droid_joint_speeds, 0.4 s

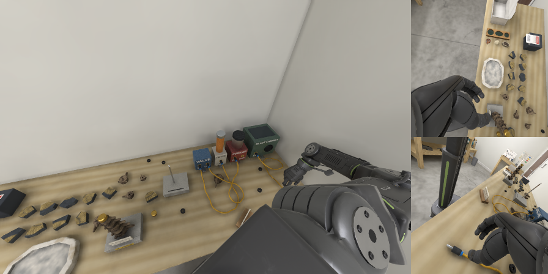R joints -56 61 33 69 108 -78 -117, 136 -594 934, -17 -10 -98, 33 93 -15, 29, tips 13 19 104, 20 60 105, 5 60 105, -8 33 55, -18 33 49. L joints 82 108 -73 134 95 -72 145, 369 361 1233, 53 -62 -57, 11 -62 78, 30, tips 12 -18 104, 20 -60 105, 5 -61 105, -8 -34 55, -18 -33 50. Torso joints 901. Base. Head -36 43. Camera 117 -50 1576, 59 -43 -68, -59 -80 0

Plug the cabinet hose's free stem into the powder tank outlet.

[0.13, 0.19, -0.45, -0.28, 0.30, 0.07, -0.39, 0.64, 0.000, 0.000, 0.000, 0.000, 0.000, 0.000, 0.000, 0.000, 0.000, 0.000, 0.000, 0.000, 0.000, 0.000, 0.000, 0.00, 0.00, 0.01, 0.00, 0.01, -0.01, 0.00, 0.63, 0.000, 0.000, 0.000, 0.000, 0.000, 0.000, 0.000, 0.000, 0.000, 0.000, 0.000, 0.000, 0.000, 0.000, 0.000, -0.003, 0.000, 0.000, 0.000, 0.00, 0.00]
